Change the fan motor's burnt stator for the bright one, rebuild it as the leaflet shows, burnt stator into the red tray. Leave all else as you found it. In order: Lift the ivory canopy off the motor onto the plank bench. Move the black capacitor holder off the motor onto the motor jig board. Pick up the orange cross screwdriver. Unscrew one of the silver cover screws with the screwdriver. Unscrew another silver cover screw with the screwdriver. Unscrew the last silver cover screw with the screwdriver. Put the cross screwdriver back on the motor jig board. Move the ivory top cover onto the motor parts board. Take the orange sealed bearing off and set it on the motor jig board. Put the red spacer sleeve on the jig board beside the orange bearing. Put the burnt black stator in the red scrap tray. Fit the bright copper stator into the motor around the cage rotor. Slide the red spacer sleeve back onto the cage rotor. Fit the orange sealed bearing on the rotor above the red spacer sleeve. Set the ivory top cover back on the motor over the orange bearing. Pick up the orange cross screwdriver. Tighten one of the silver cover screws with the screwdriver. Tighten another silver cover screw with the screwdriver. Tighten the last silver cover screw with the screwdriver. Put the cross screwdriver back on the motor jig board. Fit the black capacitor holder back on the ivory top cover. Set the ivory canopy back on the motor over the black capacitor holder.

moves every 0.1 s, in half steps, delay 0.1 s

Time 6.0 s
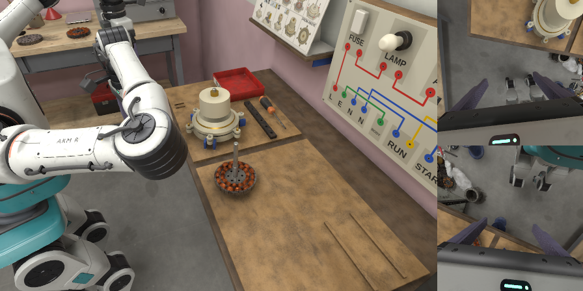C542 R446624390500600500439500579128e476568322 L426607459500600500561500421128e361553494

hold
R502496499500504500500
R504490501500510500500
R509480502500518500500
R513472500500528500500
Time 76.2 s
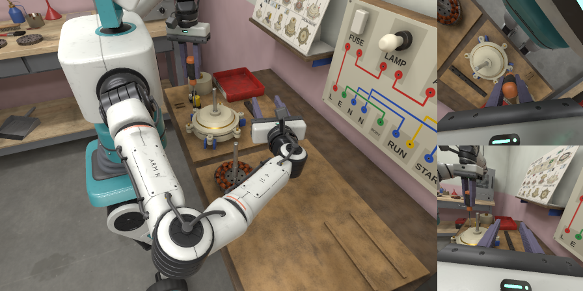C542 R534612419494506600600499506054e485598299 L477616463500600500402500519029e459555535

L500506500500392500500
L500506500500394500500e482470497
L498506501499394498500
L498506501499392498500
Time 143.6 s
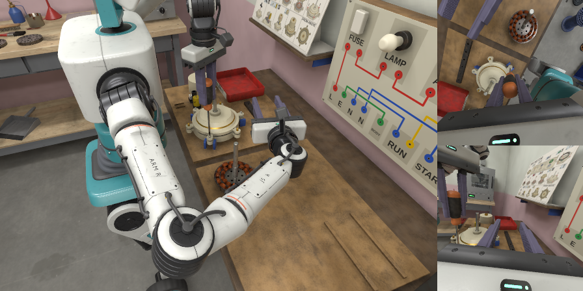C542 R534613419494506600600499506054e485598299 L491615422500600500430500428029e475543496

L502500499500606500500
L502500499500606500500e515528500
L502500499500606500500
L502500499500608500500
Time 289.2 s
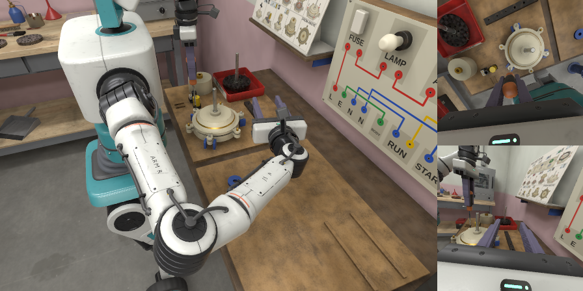C542 R534613419493506600600500507055e486595300 L477615463500600500509500400029e445532529

L500500500500394500500e474464474
L502500499500394500500
L498498501499394498500e480476483
L498500501499402498500e491490497
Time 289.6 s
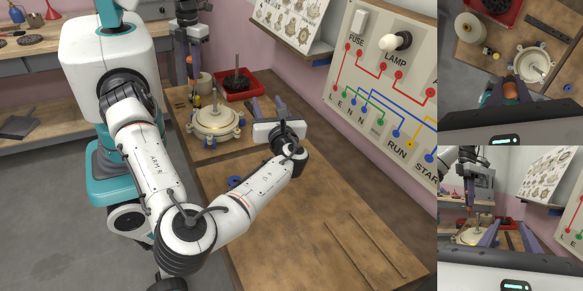C542 R534613419493506600600500507055e486595300 L478615463500600500578501438029e439524523

L500508500500438500500
L500514500500486500500
L500510500500542500500
L501506502498588501500
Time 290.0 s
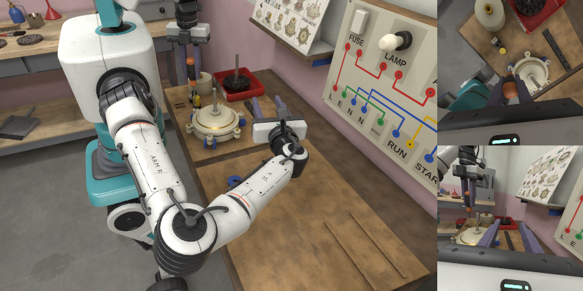C542 R534613419493506600600500507055e486595300 L477616463500600500598500479029e439523522

L501506502498608501500e526540532
L500506500500610500500
L500506500500610500500
L500504500500612500500e525540522
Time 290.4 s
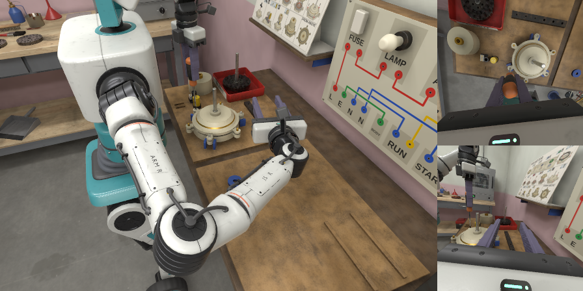C542 R534613419493506600600500507055e486595300 L477616463500600500560500420029e444530528

L501504502498612501500
L500504500500612500500e522538517
L500504500500610500500
L500504500500610500500e520536513
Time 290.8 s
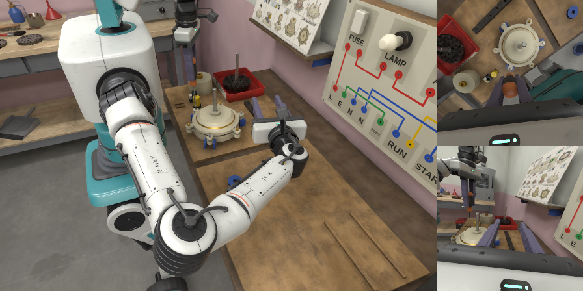C542 R534613419493506600600500507055e486595300 L477616463500600500471500404029e449539532

L500504500500612500500
L500504500500604500500e518532511
L500504500500566500500
hold
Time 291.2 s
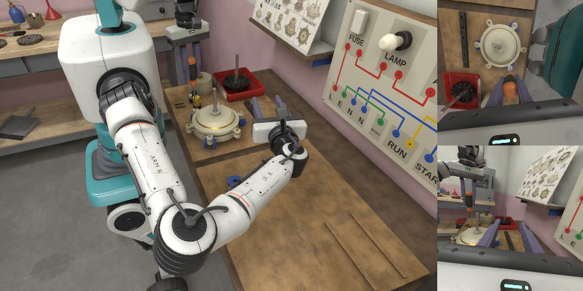C542 R534613419493506600600499507055e486595300 L477616463500600500413500450029e453546534

L501504502498506501500
hold
hold
L500504500500540500500
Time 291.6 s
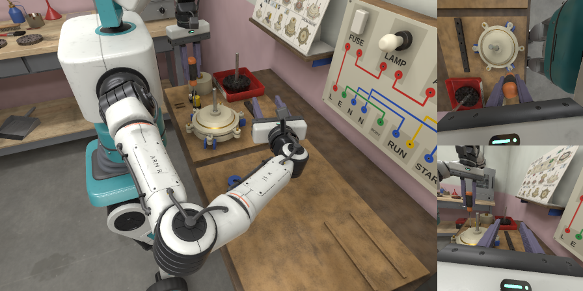C542 R534613419493506600600500507055e486595300 L477616463500600500411500454029e454547535

L500504500500572500500
L500504500500554500500
L500504500500522500500
hold
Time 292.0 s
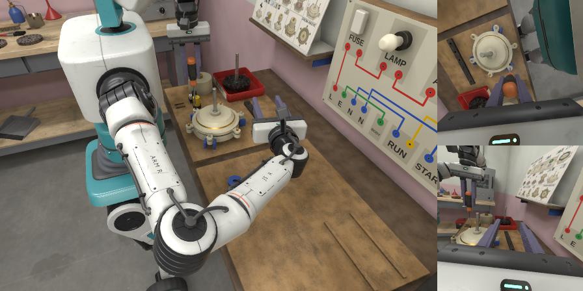C542 R534613419493506600600500507055e486595300 L477616463500600500401500486029e456550535

hold
L500504500500516500500e498500501
L500504500500524500500
L500504500500518500500
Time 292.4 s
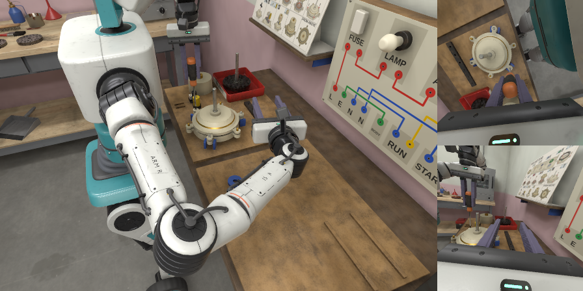C542 R534613419493506600600500507055e486595300 L477616463500600500400500492029e456550535

hold
hold
L500504500500516500500
L500504500500526500500
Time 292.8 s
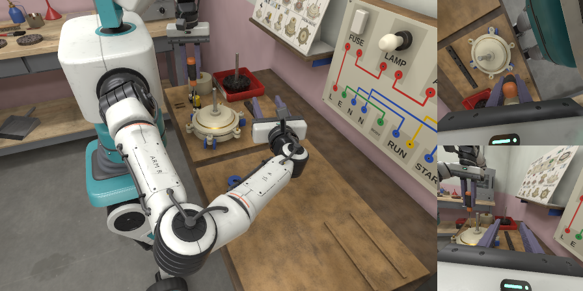C542 R534613419493506600600499507055e486595300 L477616463500600500400500497029e456550535

L500504500500520500500
hold
hold
L499502502498504499500
L499502502498496499500
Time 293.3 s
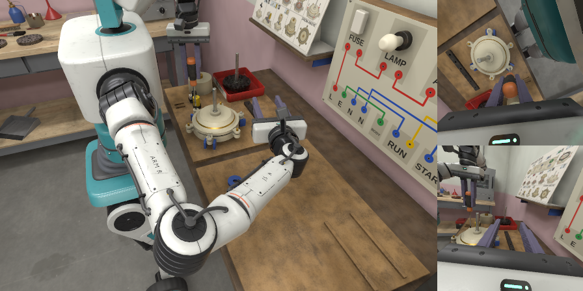C542 R534613419493506600600500507055e486595300 L478616463500600501400500503029e456551535

L499500498500496500500
hold
hold
hold
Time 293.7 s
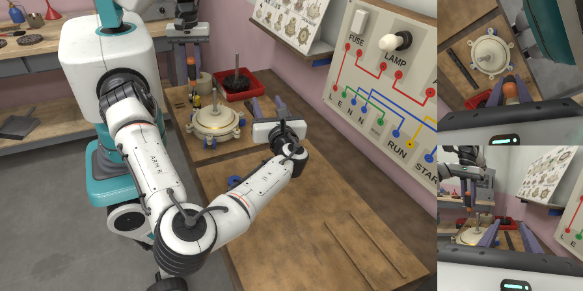C542 R534613419493506600600500507055e486595300 L477616463500600500400500500029e456551535

L500490500
L504478501498496501500
L522462496500486500500
L542456494500474500500
